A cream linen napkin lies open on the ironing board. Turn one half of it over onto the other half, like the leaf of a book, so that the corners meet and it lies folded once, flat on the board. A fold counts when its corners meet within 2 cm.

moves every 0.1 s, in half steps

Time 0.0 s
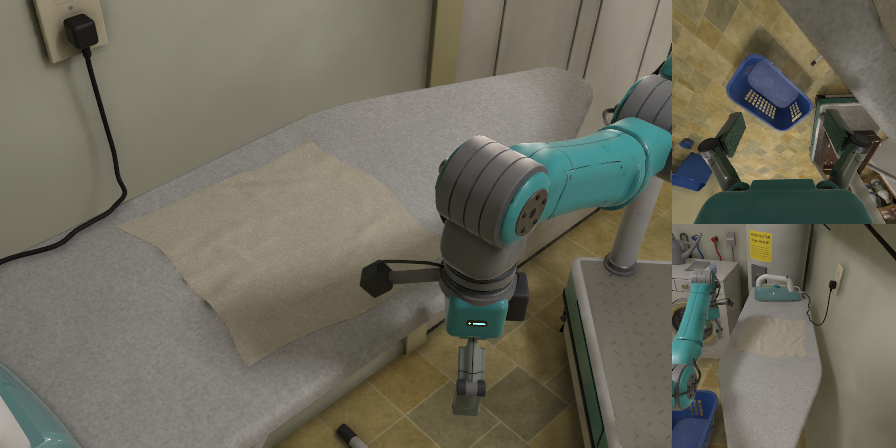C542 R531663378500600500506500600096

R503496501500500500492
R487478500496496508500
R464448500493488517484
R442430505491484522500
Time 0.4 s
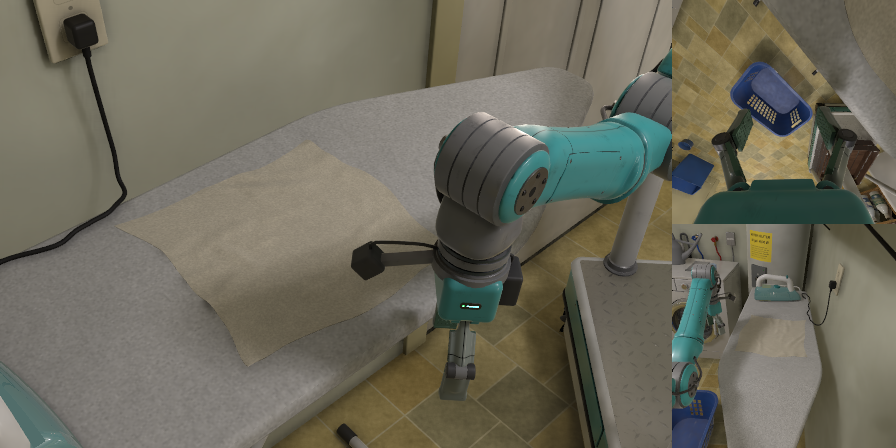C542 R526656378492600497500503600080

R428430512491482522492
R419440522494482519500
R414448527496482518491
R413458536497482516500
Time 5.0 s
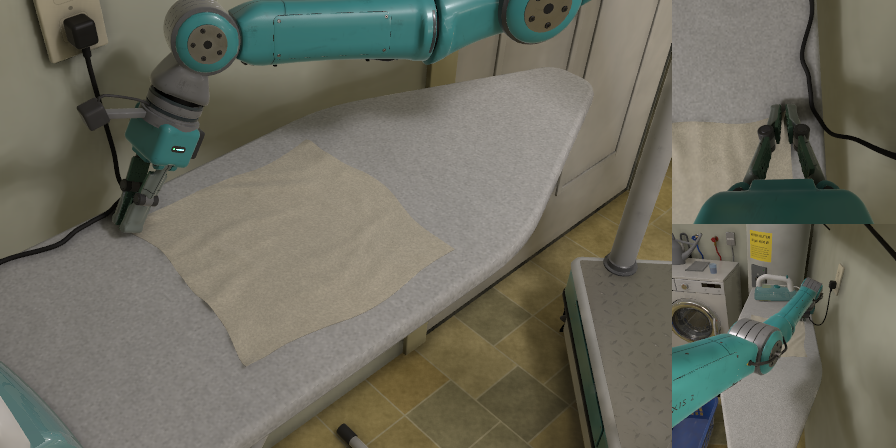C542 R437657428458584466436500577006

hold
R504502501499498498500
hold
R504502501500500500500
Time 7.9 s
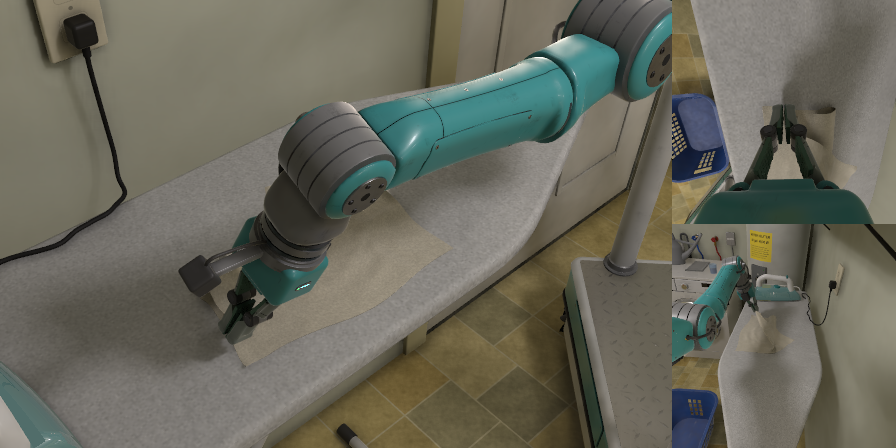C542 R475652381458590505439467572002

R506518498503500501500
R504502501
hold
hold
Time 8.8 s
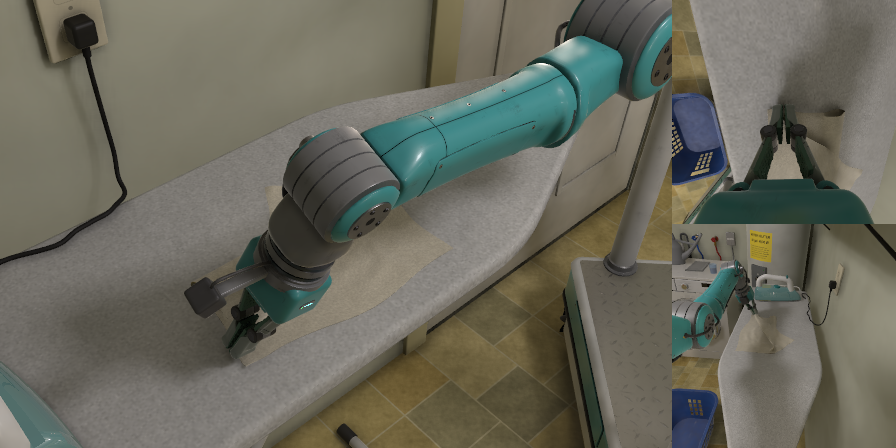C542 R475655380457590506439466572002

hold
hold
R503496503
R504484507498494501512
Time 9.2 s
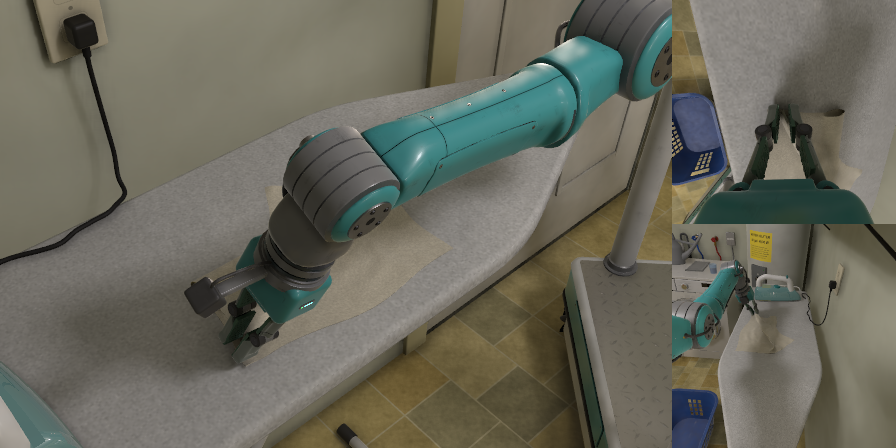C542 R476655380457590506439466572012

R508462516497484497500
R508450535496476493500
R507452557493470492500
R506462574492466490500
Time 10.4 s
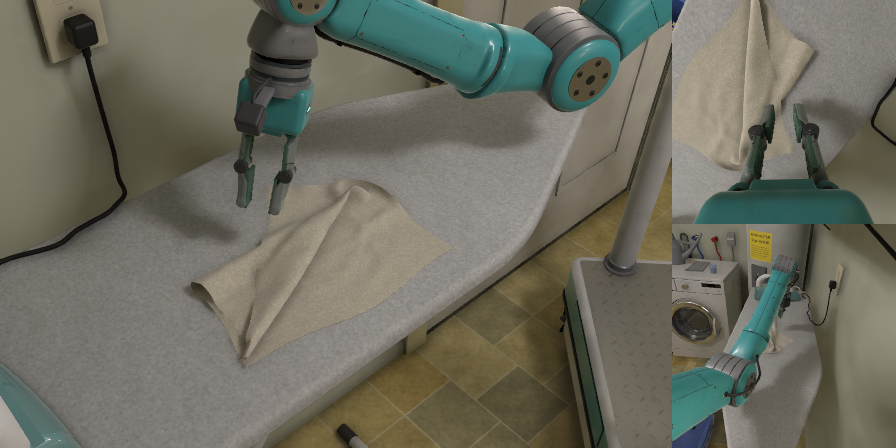C542 R478643423485595474402489516028

R505516581498464488500
R503520577498466488500
R503524571500468487500
R503518552501476491500
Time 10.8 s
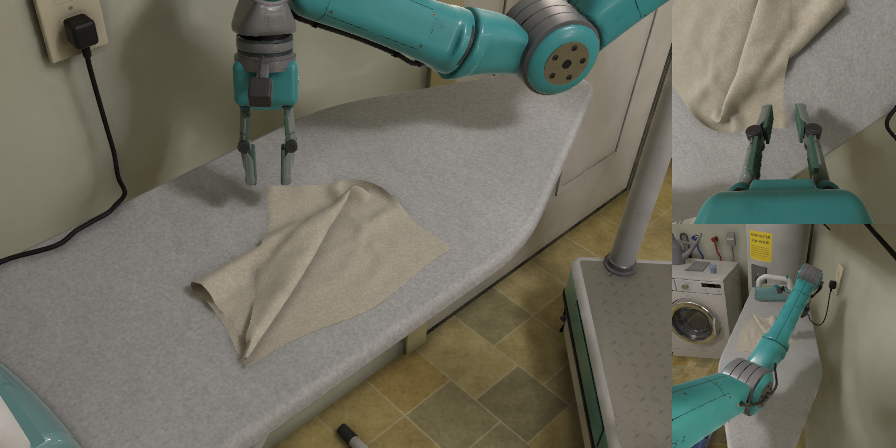C542 R478648440501596470401498490029

R502506525501490496500
hold
R503498501500500500500
hold
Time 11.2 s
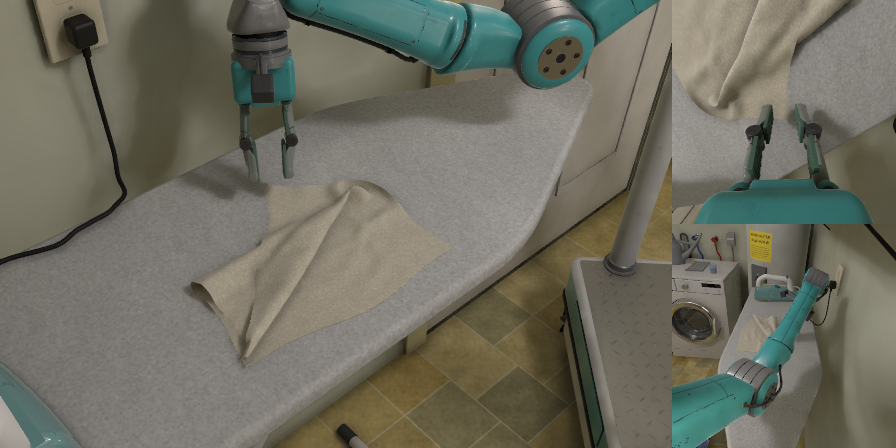C542 R479649443505595471401500485029

R499506496503500501500
R494520489507498502500
R494528489507498502500
R497526492507498502500
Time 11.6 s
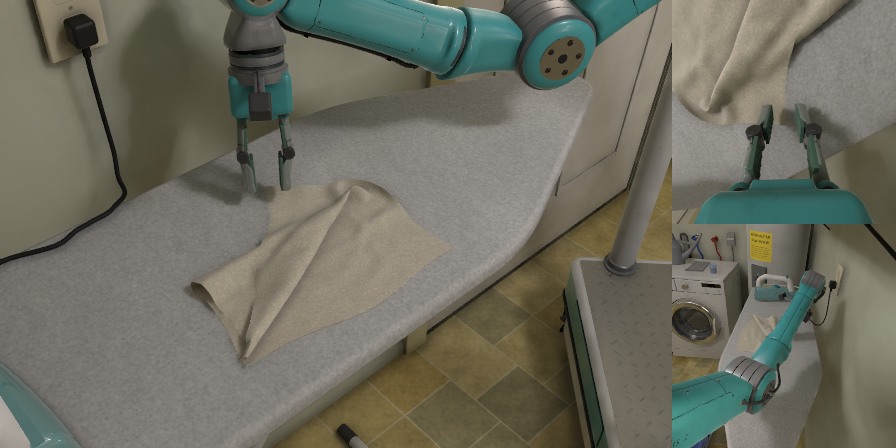C542 R478652442505596474401500484029

R499522498
R502516499504500501500
R505510502504500501489
R513502502
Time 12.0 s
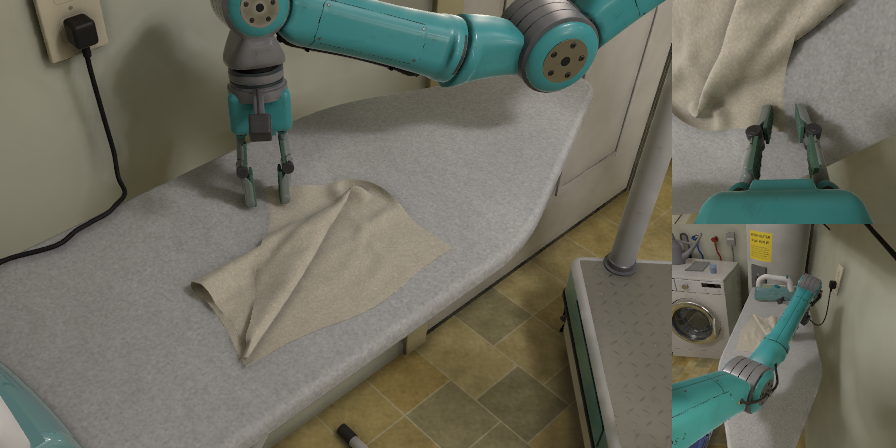C542 R477657441504597478401501484029

R520502504500500500480
R520502504
R514502504
R507502502
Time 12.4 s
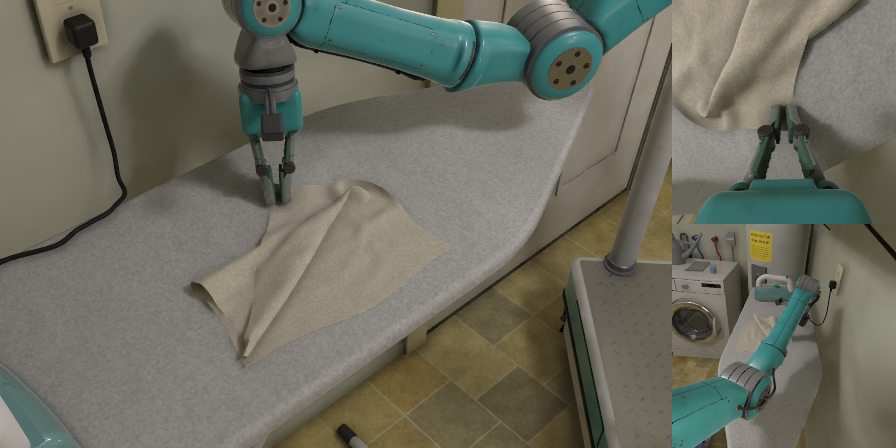C542 R480657442504597478401500484007

hold
R504502501500500500495
hold
hold
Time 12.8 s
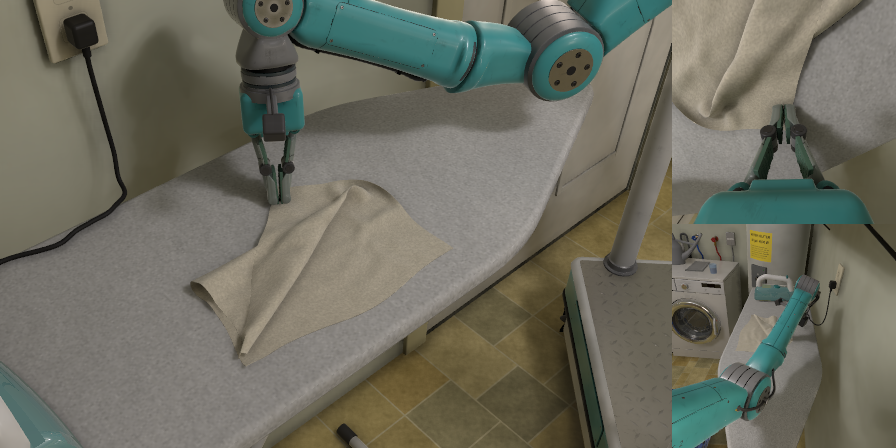C542 R481657442504597478401500484002

hold
R502498499501500502500
R501482496503508514500
R501462491507516525500
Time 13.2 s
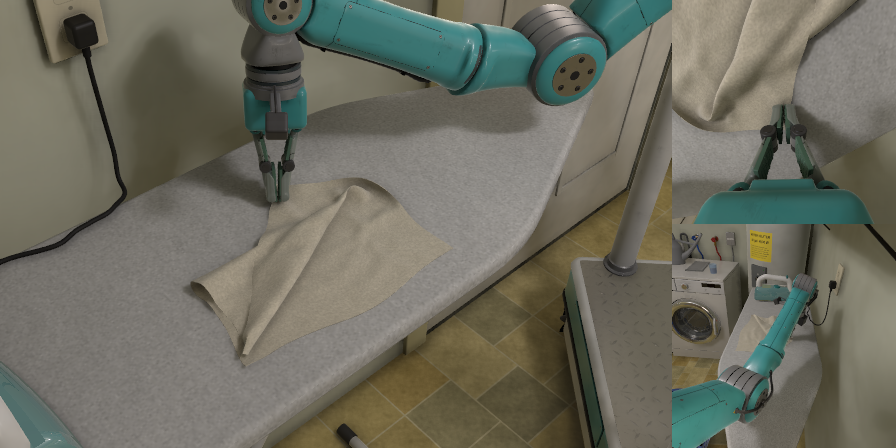C542 R480655441496598479401494488002

R507452485510520528500
R512454481509522526500
R510472486506514517500
R503488497502506506500
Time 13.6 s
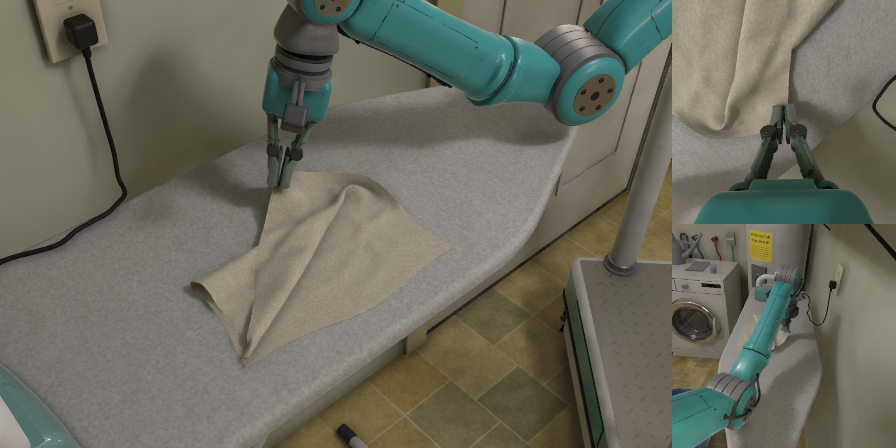C542 R482648438479597486402478499002

hold
hold
R515482488503512508500
R528468476507524514500
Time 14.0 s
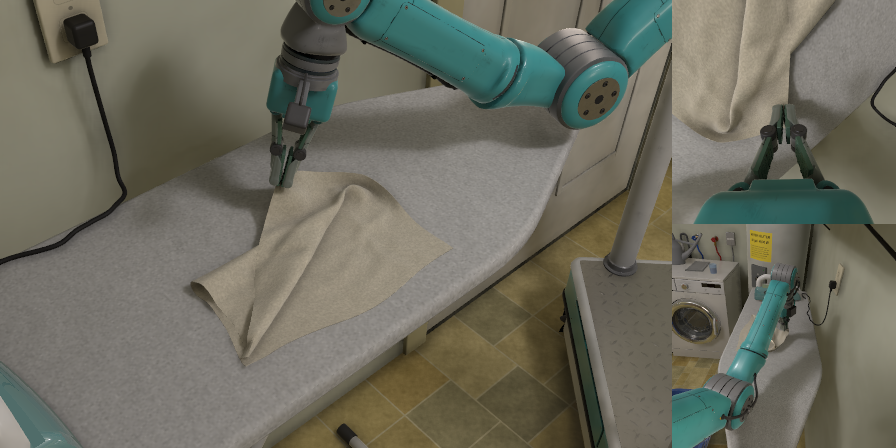C542 R484645436475596489403475505002

R538466468510530516500
R541472467509530514500
R548478467507532514500
R552484467506532513500
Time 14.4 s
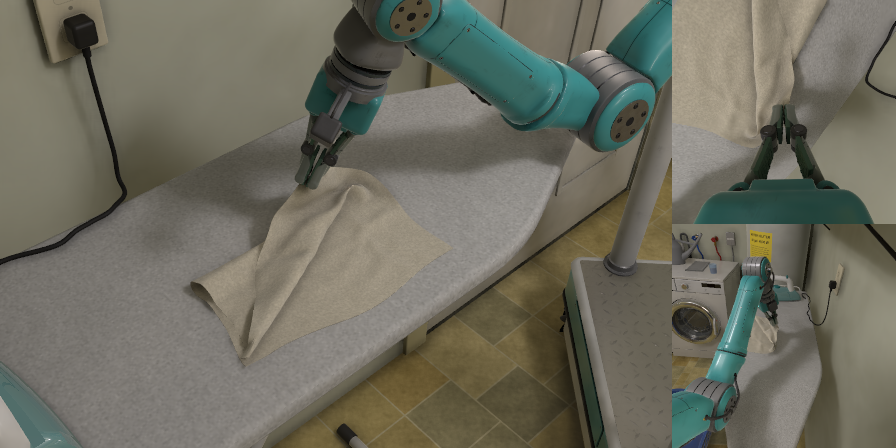C542 R493640429463593502411464526002

R557488468505532513500
R561496468503532514500
R566504471499530515500
R569512472497530516500
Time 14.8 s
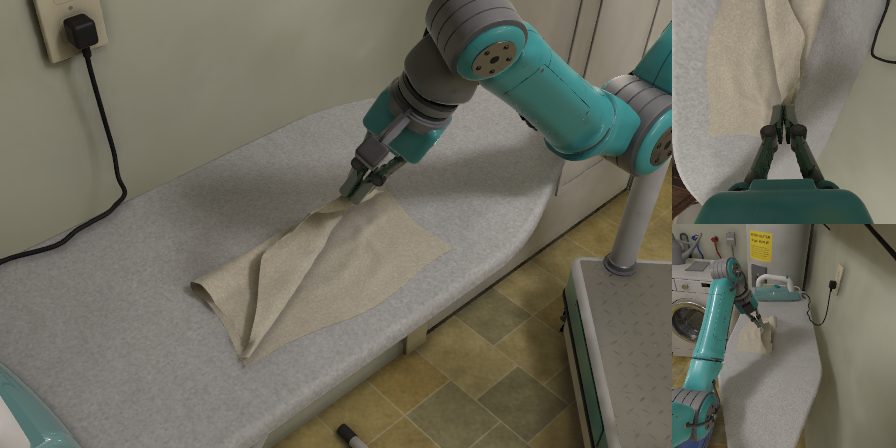C542 R505640422456589512422455543002

R571522473497530516500
R572532475499530515500
R564540484500528513500
R554544492502524512500
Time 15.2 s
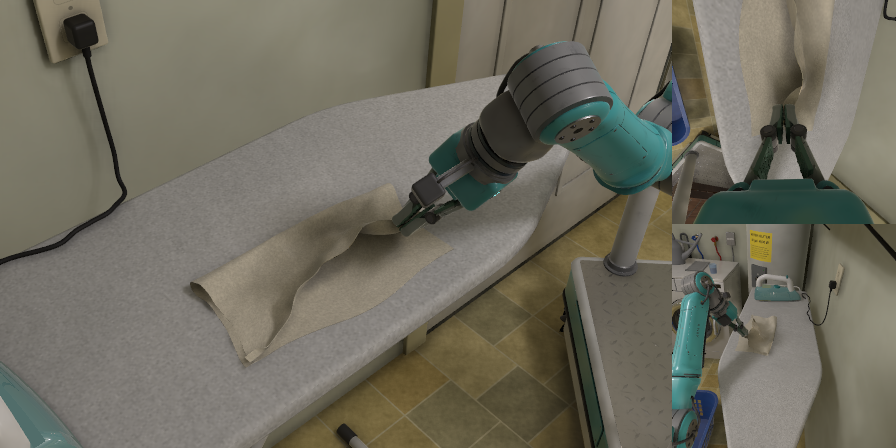C542 R519647417449584521439448560002

R540540499501516510500
R524532502500510506500
R511516502501506502500
hold
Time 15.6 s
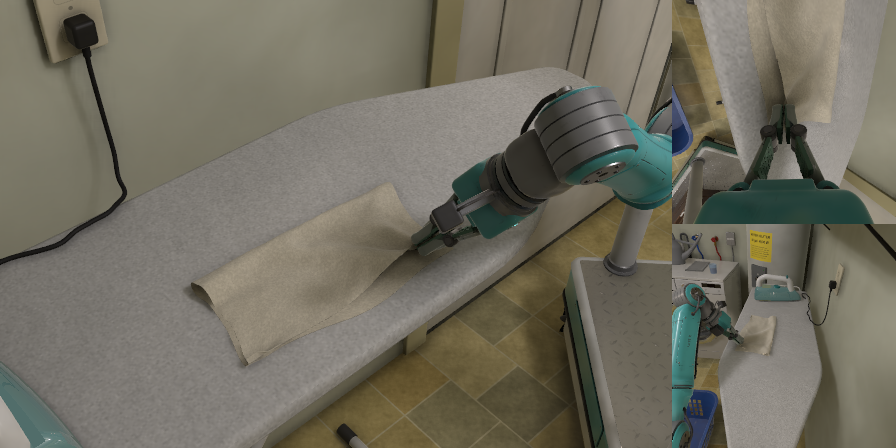C542 R525654417447581527448444564002

R503498501
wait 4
R501498504
hold
hold
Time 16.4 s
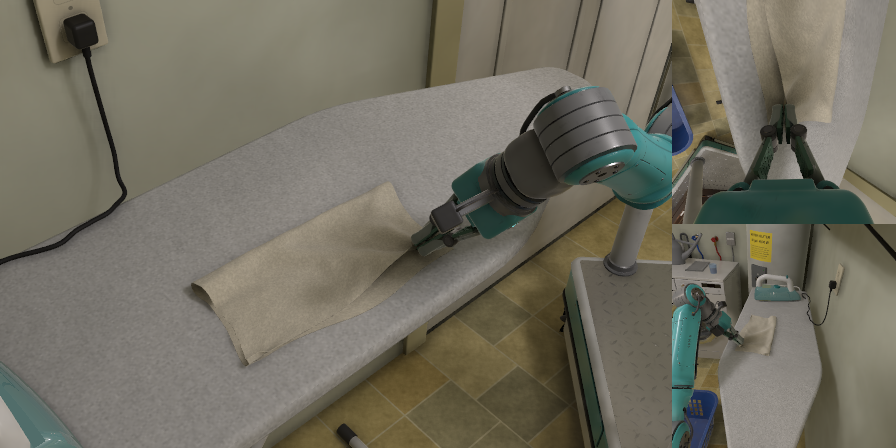C542 R525655417447581527447444564002

hold
R503496501499500503510
hold
R503496501500500500500
hold
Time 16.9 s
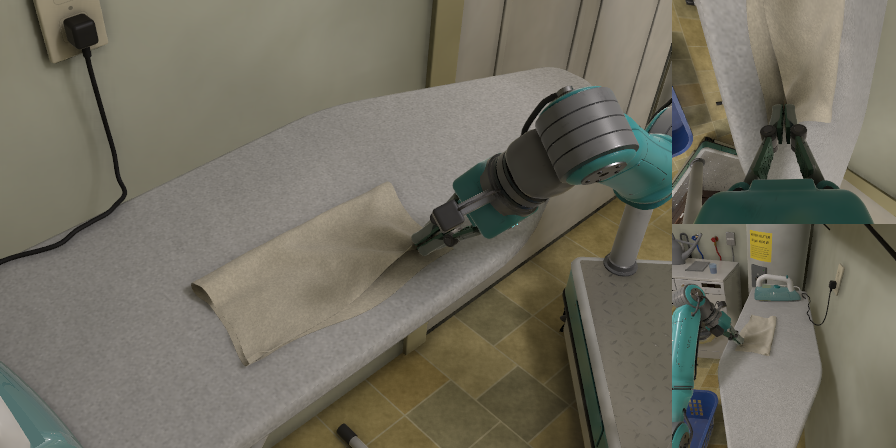C542 R525654417447580527448444564002

hold
hold
R503490501500500500508
R507478502
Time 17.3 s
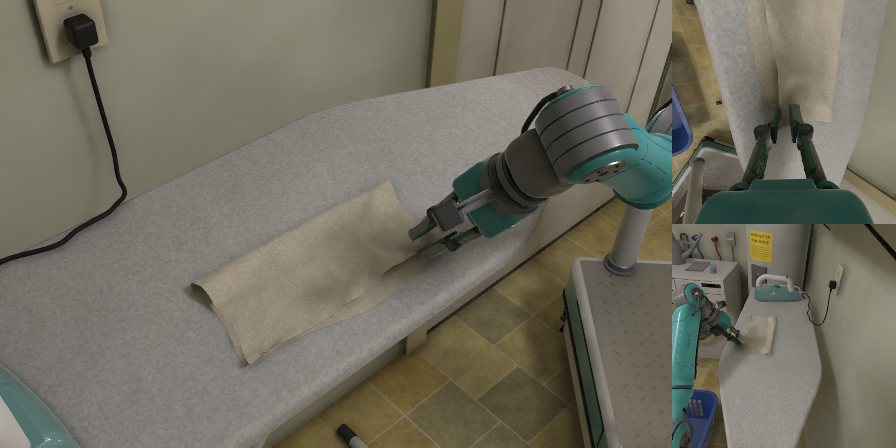C542 R525654417447581527448444564019

R506470513
R500470532
R492484543
R487506543
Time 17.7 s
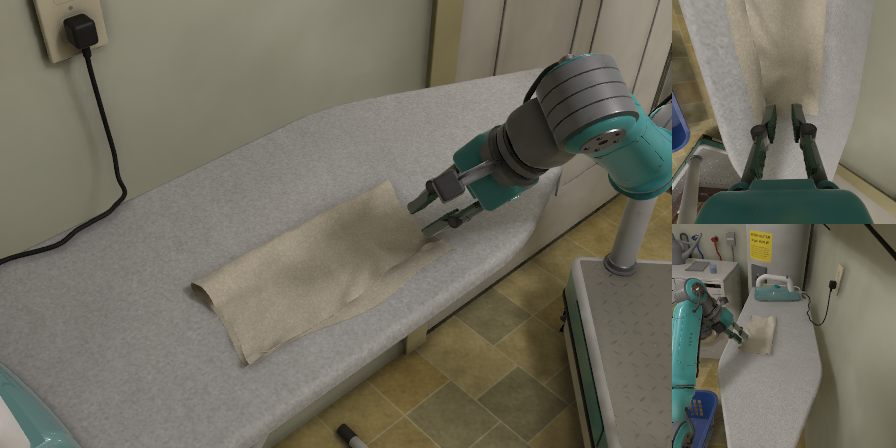C542 R525649421447581526448444564020

R492520526
R502524506
R513518489
R520508478
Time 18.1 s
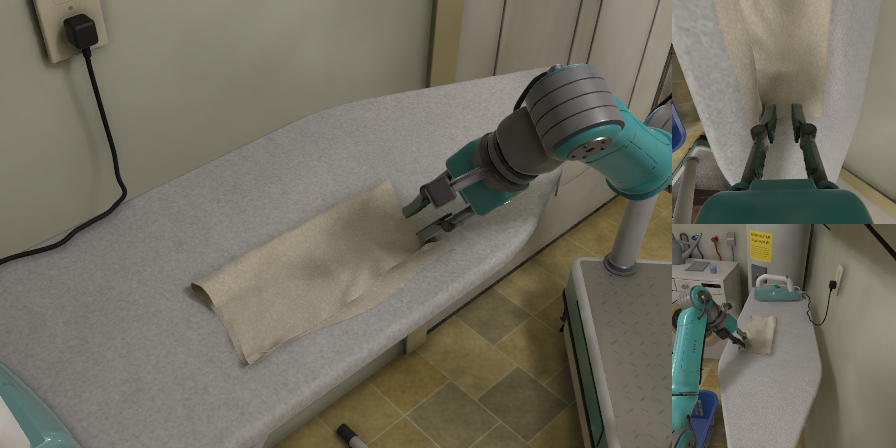C542 R525654424447581527448444564020

R520502478
R516504484
R510506492
hold
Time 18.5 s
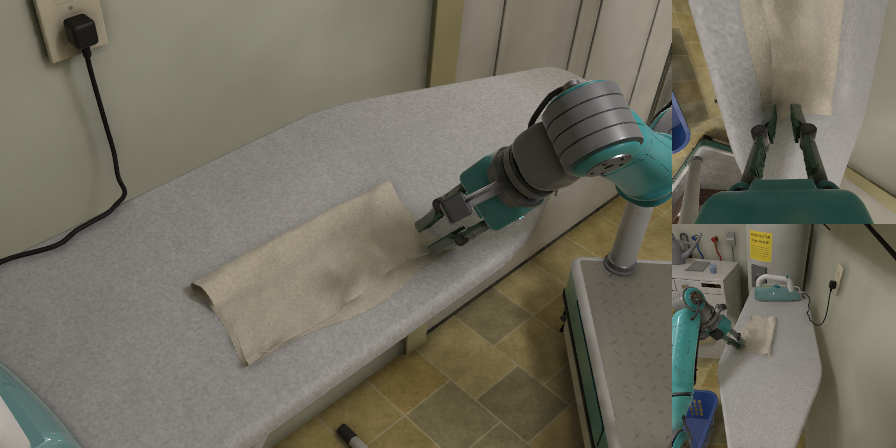C542 R528655421447580527448444564019

hold
hold
R506476494497498503510
R512452481493496504520
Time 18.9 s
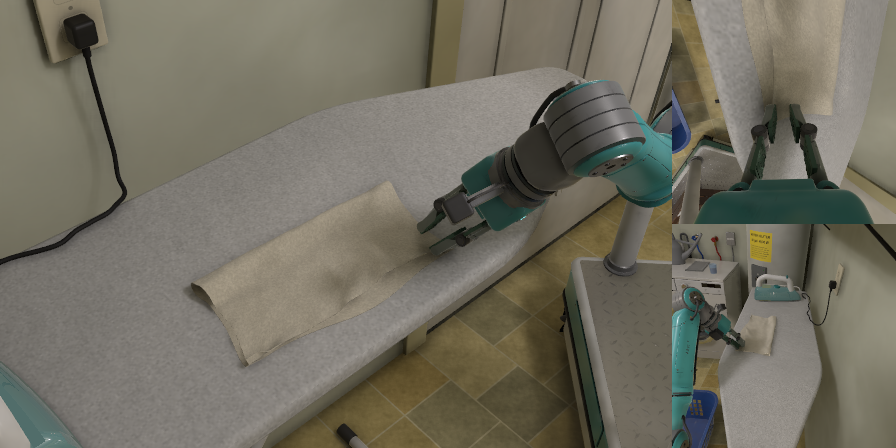C542 R528655421447580527448444564019

R526444459491494505500
R539452440489492506530
R545464423489492506500
R547476416489494504500
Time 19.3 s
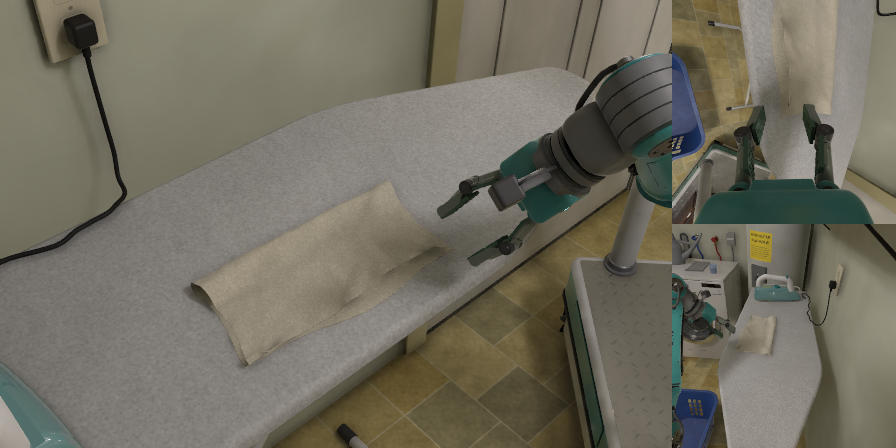C542 R535644407442579517446447566050

R547484420490496501500
R542488431490496501500
R526494459
hold
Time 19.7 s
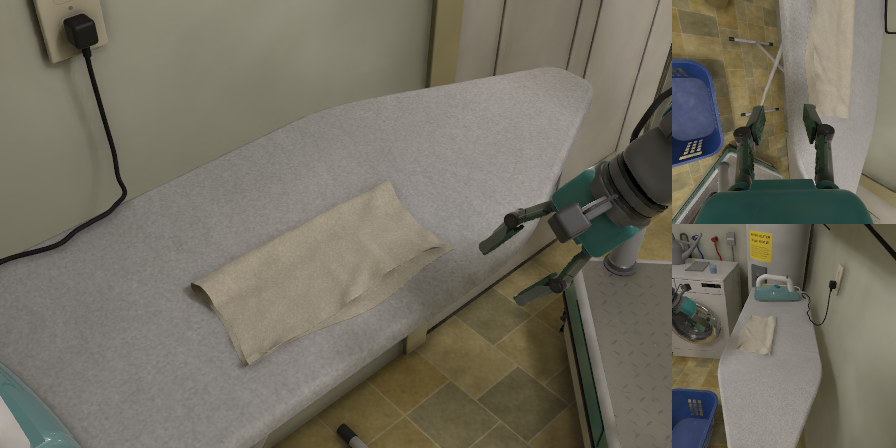C542 R543642393440580511446450568050

hold
hold
hold
hold
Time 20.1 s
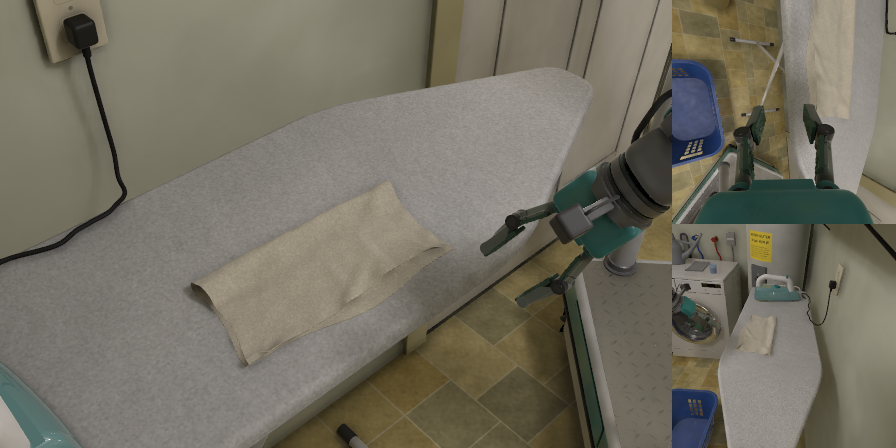C542 R543642393440580510445450568050

hold
hold
hold
hold
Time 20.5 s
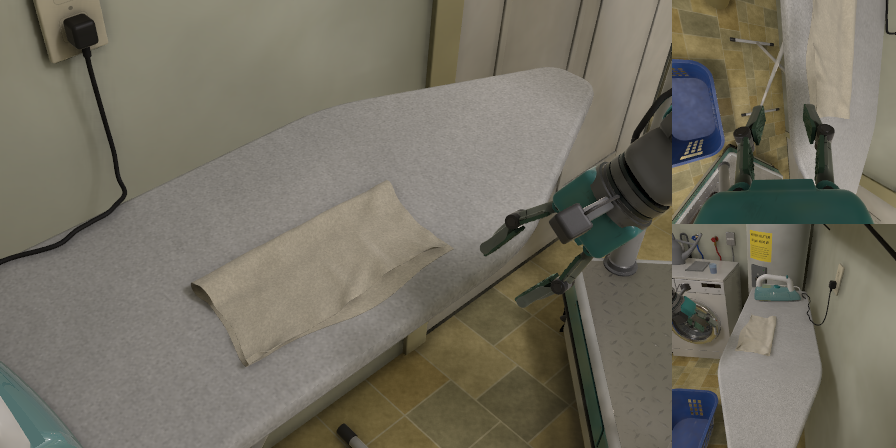C542 R543642393440580510445451568050

hold
hold
hold
hold
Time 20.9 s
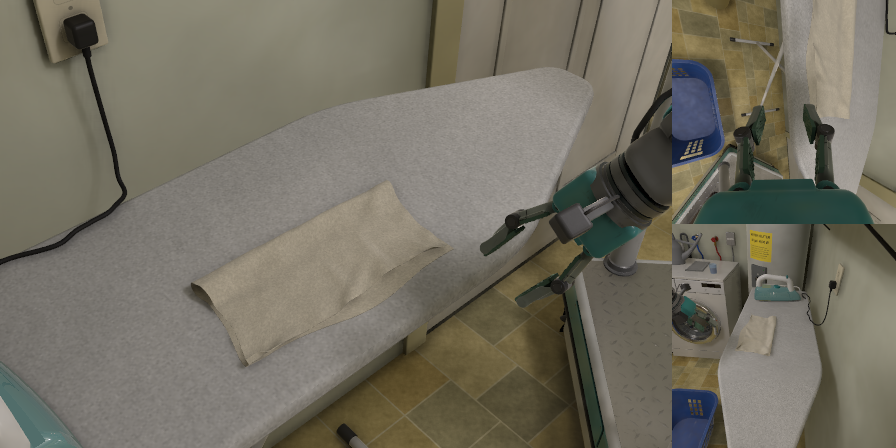C542 R543642393440580510445451568050

done
